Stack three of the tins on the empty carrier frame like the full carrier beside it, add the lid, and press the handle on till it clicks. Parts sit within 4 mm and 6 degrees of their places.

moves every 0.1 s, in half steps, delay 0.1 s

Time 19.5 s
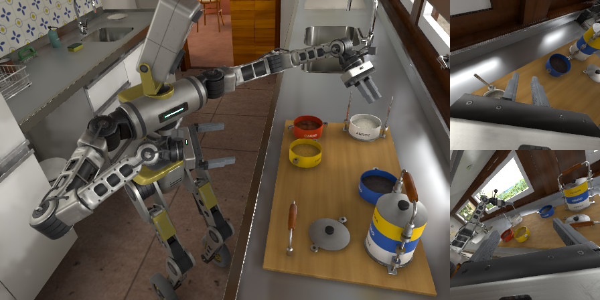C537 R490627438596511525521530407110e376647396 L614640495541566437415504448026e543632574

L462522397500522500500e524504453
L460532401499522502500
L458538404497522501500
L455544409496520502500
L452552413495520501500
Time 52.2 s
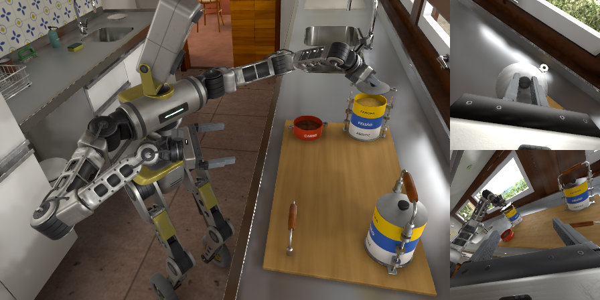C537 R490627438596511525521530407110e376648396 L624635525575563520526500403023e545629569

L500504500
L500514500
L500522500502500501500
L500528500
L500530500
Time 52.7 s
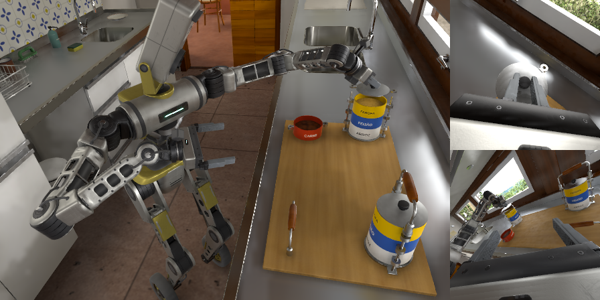C537 R490627438596511525521530407110e376648396 L624638525575563521526501403023e544630570

L500526500
L498524499
L498524499
L500522500
L500520500
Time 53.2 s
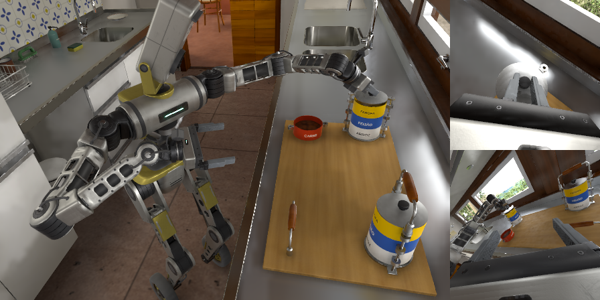C537 R490627438596511525521530407110e376648396 L624646525575563521526501403023e544631571

L500514500
hold
hold
hold
L500504500499500502512
hold
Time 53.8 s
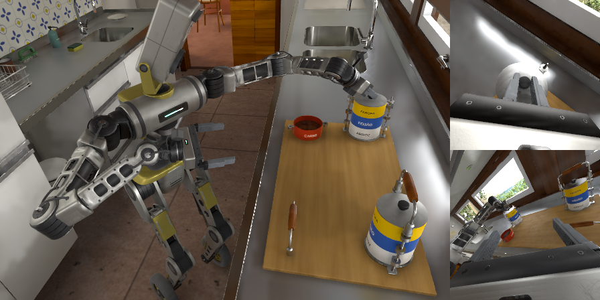C537 R490627438596510525521530407110e376648396 L624647525575562520526500403023e544631572

hold
hold
hold
hold
L491490499
L482478496
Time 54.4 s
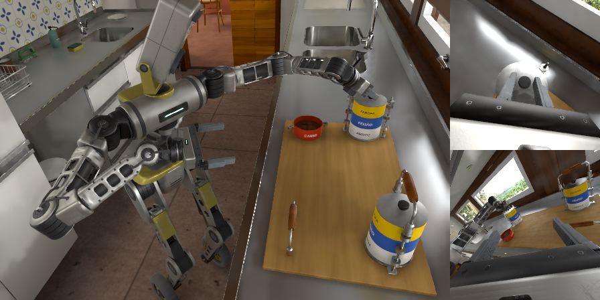C537 R490627438596511525521530407110e376648396 L623647525575563520526500403035e544631572

L470460484
L458448472503504499500
L450440455505514499500
L445440443507524497500
L446448439510530495500e502486492
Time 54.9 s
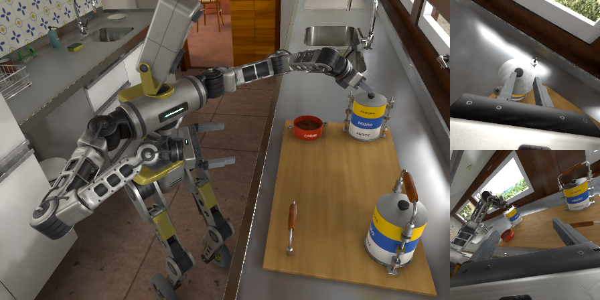C537 R490627438596511525521530407110e376648396 L612634516578561515516503401035e545629569

L449458438510534495500e501484494
L451466438510536495500
L451472435510536495500
L450478432510536495500
L449484429510538495500
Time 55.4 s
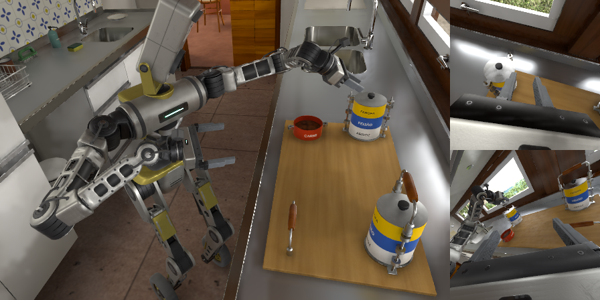C537 R490627438596511525521530407110e376648396 L598625499582557494484513402035e546626566

L449488429510538495500
L447494430510536495509
L447500430510536495500
L448506428513536494500
L447510430512536496500
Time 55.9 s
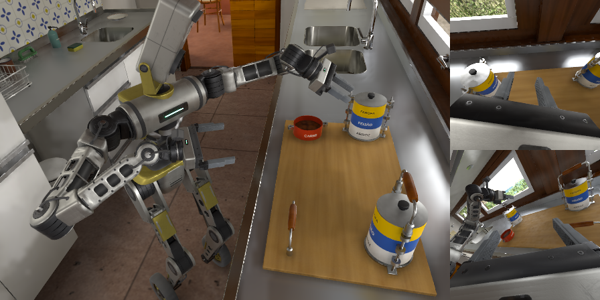C537 R490627438596511525521530407110e376648396 L584623479579554472453525415044e548625559

L447514430510536495500e505494477
L448518431510536495500
L445520432510536495500
L444526433510538495500
L446528435510538495500
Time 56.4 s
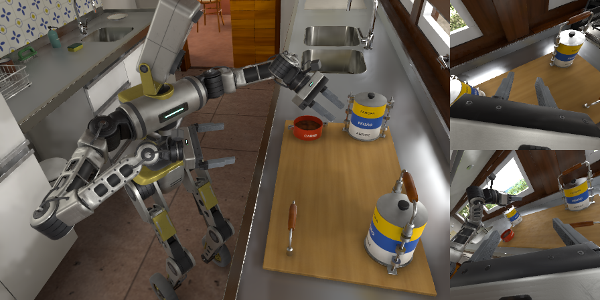C537 R490627438596511525521530407110e376648396 L569629461569554452430535439044e549625552

L447530437510536495500
L444534438510536495500
L444536438510536495500
L445538441510538495500e502504473
L445540443509538494500
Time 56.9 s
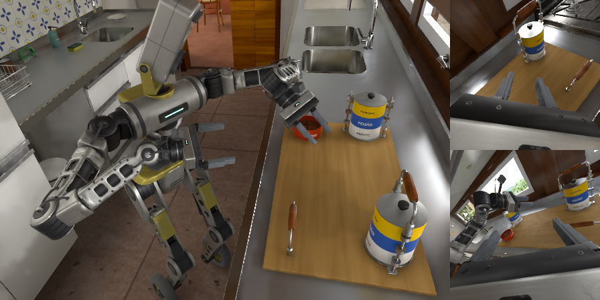C537 R490627438596511525521530407110e376648396 L554638444553556436416544469044e550627544

L444542445509536494500
L444544445510536495500
L443546447510536495500
L444548450510536495500
L443550451510536495500
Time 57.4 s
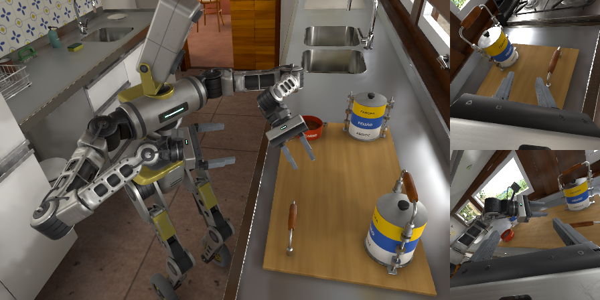C537 R490627438596511525521530407110e376648396 L538651428531561427414551507044e550631534

L443552451508528495500
L445550452505520496500e493514454
L458540465504512498500
L476524478
L489512491
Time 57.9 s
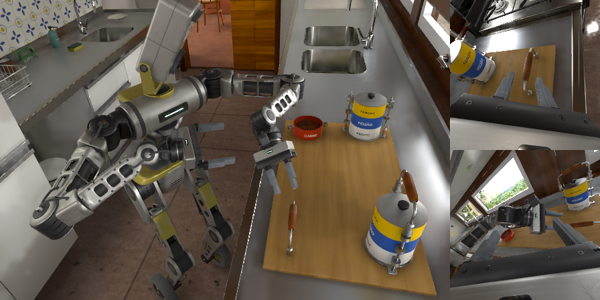C537 R490627438596510525521530407110e376648396 L527661419522563426417553520044e548634523

hold
hold
hold
L503508490
L506518478
L509532461
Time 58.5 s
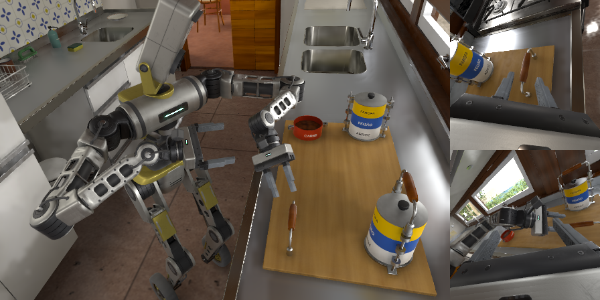C537 R490627438596511525521530407110e376648396 L527663417522563426417553520044e548636521

L516540451
L515542453
L512534461
L509524470
L506518478
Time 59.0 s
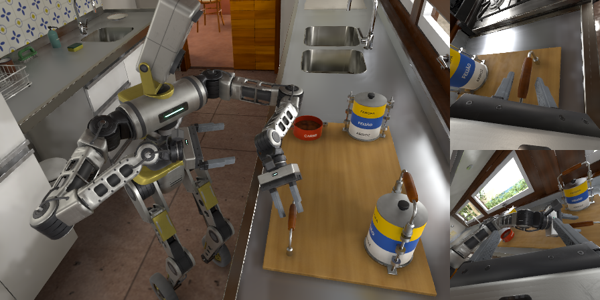C537 R490627438596511525521530407110e376648396 L530673406522563426417552520044e545641513

hold
hold
L500500500
L500500500
L500500500500502500460
L500500500500502500460
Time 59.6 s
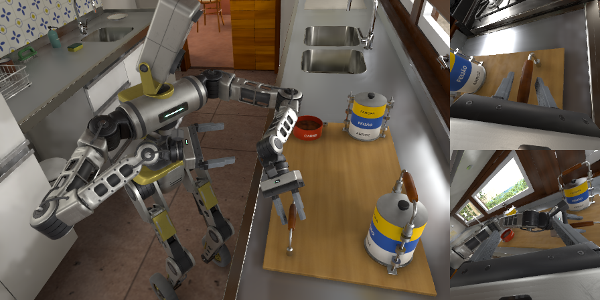C537 R490627438596511525521530407110e376648396 L531674404522563426417553520044e544641512

L500500500500500500464
hold
hold
hold
L500488500
L502472501
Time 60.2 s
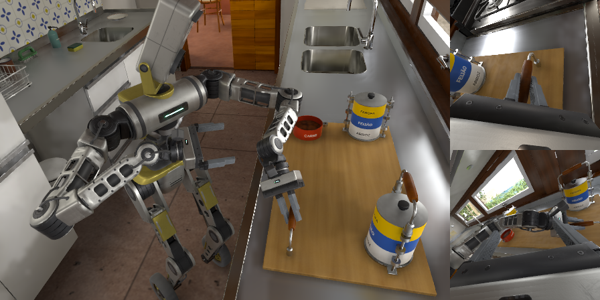C537 R490627438596511525521530407110e376648396 L531674404522563426417553520020e544641512

L506450506
L512434514500498500500
L532426531500492500500e514456527
L552424546500486500500
L565430556500478500500
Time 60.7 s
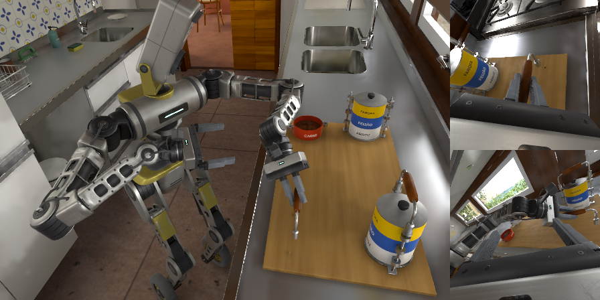C537 R490627438596511525521530407110e376648395 L539655412527563428416553514020e547632518

L570438561500472500500
L574450566500470500500
L577456570500468500500
L579460574500468500500
L578464576501470498500
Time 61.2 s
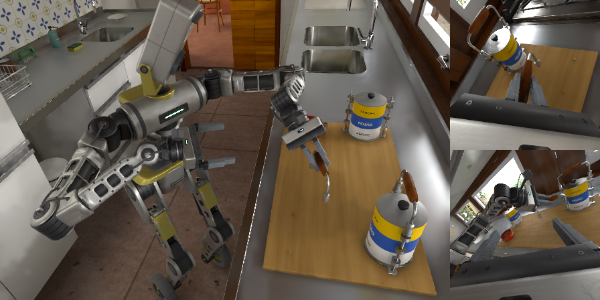C537 R490627438596510525521530407110e376648395 L558643428545563437415552492020e549626531

L577466577501470498500e503482549
L576470579500468500500e501484548
L575474581500468500500e500490547
L576478583500470500500e498494546
L576478583501470498500
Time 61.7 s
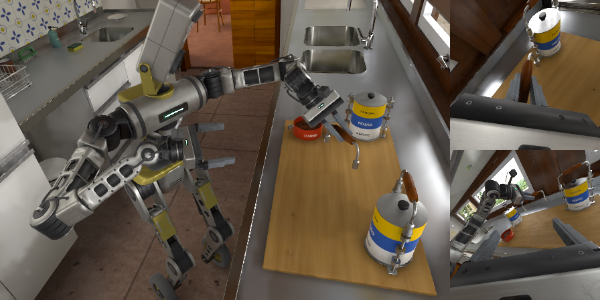C537 R490627438596511525521530407110e376648396 L580635452562563454422553466020e550623545

L572478586501470498500
L569480586500468500500
L568482588500468500500
L567484590500470500500
L565484593501470498500
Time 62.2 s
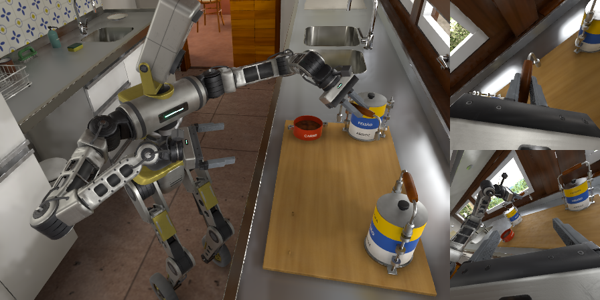C537 R490627438596511525521530407110e376648396 L599630476573563474435553446020e548623555

L562486594501468498500
L560488595500468500500
L557488598500470500500
L556488600501470498500
L552490599501470498500e491496527
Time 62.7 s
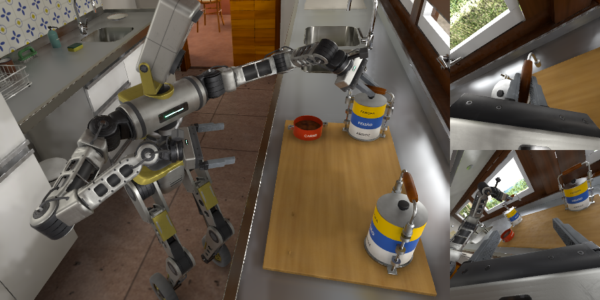C537 R490627438596511525521530407110e376648396 L613627500578563494451553431020e546624564

L549492597500472500500
L543492591500480500500
L536494583500488500500
L524496557501494498500
L514498532
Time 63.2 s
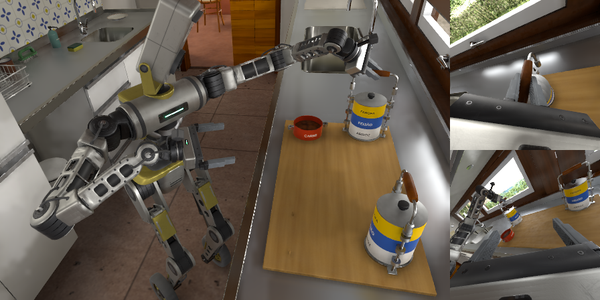C537 R490627438596511525521530407110e376648396 L624625523578563506463553424020e544625571

L506500513500498500500
L503500507
L501500503
hold
hold
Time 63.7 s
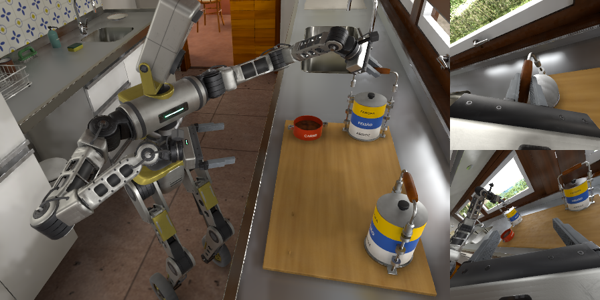C537 R490627438596511525521530407110e376648396 L625625525578563507464553424020e543625571

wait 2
L500510500
L500522500502500501500
L500530500
L500528500
L500526500
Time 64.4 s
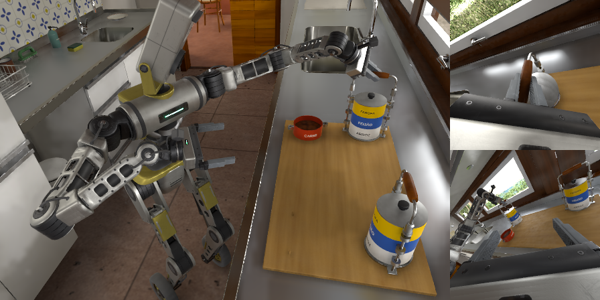C537 R490627438596511525521530407110e376648396 L625631525577563508464554424020e543626573

L500522500
L500512500
hold
hold
L500504500
L500510500
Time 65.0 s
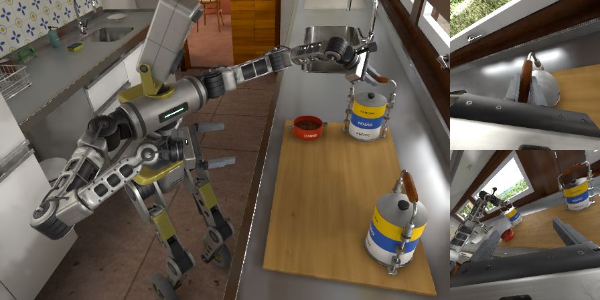C537 R490627438596511525521530407110e376648396 L625634525577563508463554424020e542627574

L500516500
L499518502
L500524500
L502528501
hold
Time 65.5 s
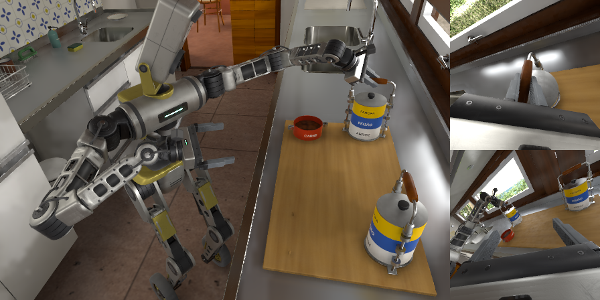C537 R489627438596510525521530407110e376648396 L625635525579561507464554424019e542628575

L502528501
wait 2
L502518501
L502510501
L502502501
L502494501
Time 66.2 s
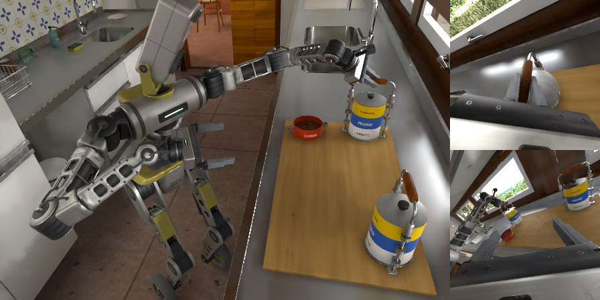C537 R490627438596510525521530407110e376648396 L624635525578562507464554424020e542628575

L502492501
hold
hold
hold
L498492499501500498518
hold
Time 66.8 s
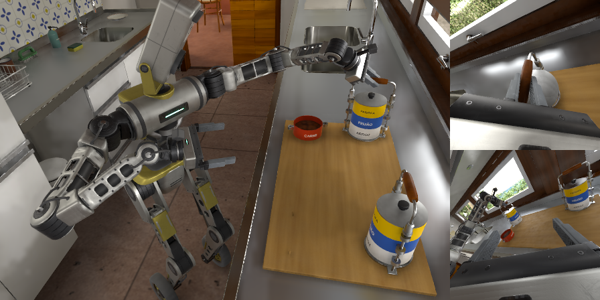C537 R490627438596511525521530407110e376648396 L625635525577563508463554424020e542627574

hold
L498502499500500500500
L496502500500500500503
L488494500
L477480500500500500508
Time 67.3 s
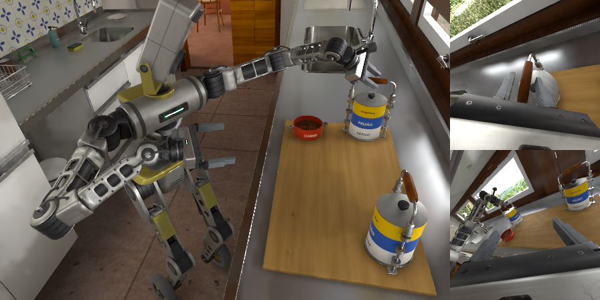C537 R490627438596511525521530407110e376648396 L624633525578562508464554424041e542627574

L462468498
L445456495500500500511
L434448493
L433446494500500500508
L440452494
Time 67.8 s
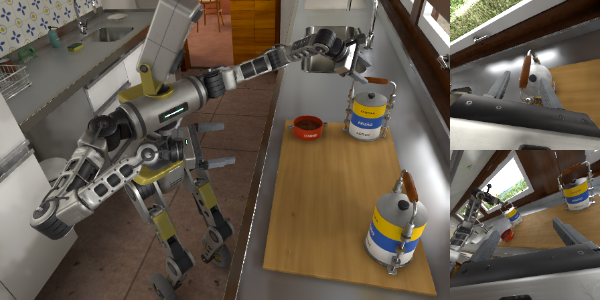C537 R490627438596511525521530407110e376648396 L611623524578562507464554424068e541625575

L454462495
L469476497
L484488500
L494496499
L498500499500500500503
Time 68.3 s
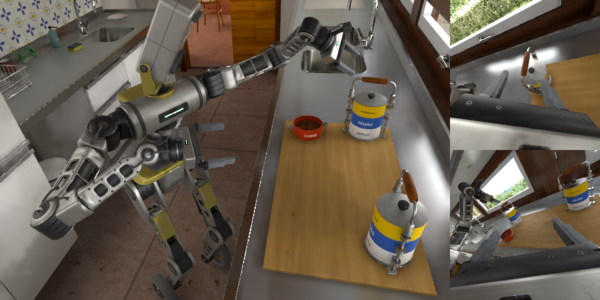C537 R490627438596511525521530407110e376648396 L602615523578562507464554424068e542624574

L501500498
hold
hold
hold
hold
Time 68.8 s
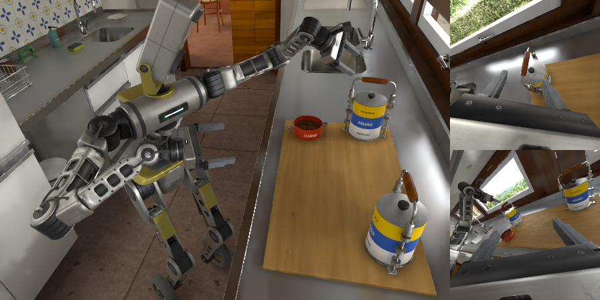C537 R490627438596511525521530407110e376648396 L602615523578562507464554424071e542624574

hold
hold
hold
hold
hold
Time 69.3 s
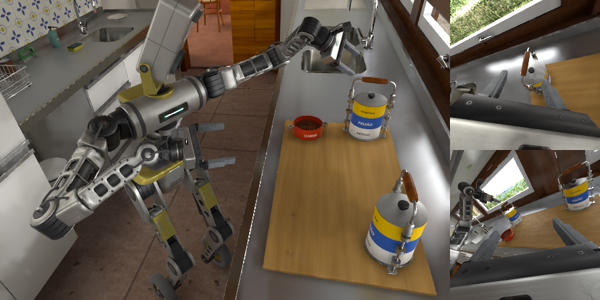C537 R490627438596511525521530407110e376648396 L602615523578562507464554424071e542624574

done
